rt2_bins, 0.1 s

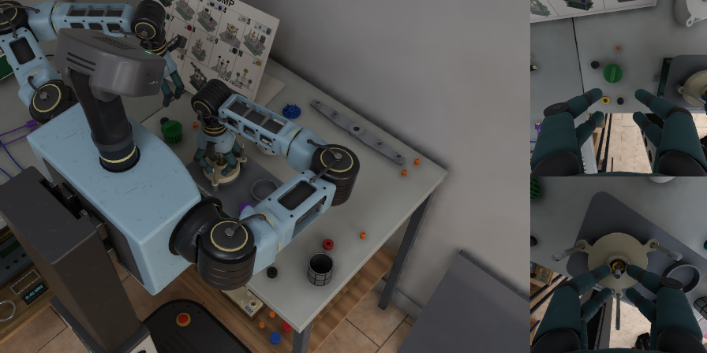R 316 65 133, 0 0 -100, 51 -86 0, 20, tips 19 -19 131, 19 18 131, -19 18 131, -19 -18 131. L 344 285 202, 0 0 -100, 0 -100 0, 42, tips 18 29 131, 19 -29 131, -19 -29 131, -19 29 131. Base. Camera -216 -598 1230, 43 41 -81, 69 -72 0

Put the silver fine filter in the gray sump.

0 128 127 139 128 128 128 173 128 121 128 128 135 128 128 135 128 128 121 128 128 128 128 128 128 128 160 128 128 128 128 128 128 128 128 128 128 128 128 128 128 128
